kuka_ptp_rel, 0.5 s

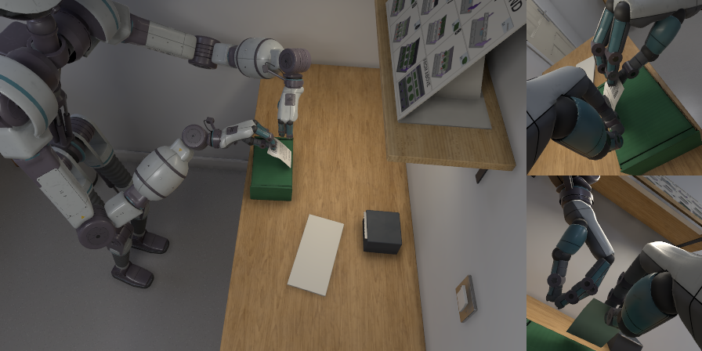R joints 28 11 -48 114 -46 -48 58, 663 130 1034, 79 18 -58, 57 11 81, 0, tips 22 48 153, 30 63 155, 6 64 155. L joints 51 35 -24 93 75 -91 -47, 692 220 1009, 0 1 -100, -23 97 1, 0, tips 21 -51 153, 30 -65 155, 6 -63 154. Torso joints 547. Base. Camera 916 -831 2220, -16 56 -81, 96 28 0

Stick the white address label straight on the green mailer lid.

R: PTP_REL {A1 -4.09, A2 0.86, A3 -0.21, A4 -0.66, A5 -5.38, A6 2.60, A7 4.06}
L: PTP_REL {A1 1.10, A2 -4.36, A3 -3.18, A4 -1.04, A5 -3.60, A6 1.82, A7 2.34}
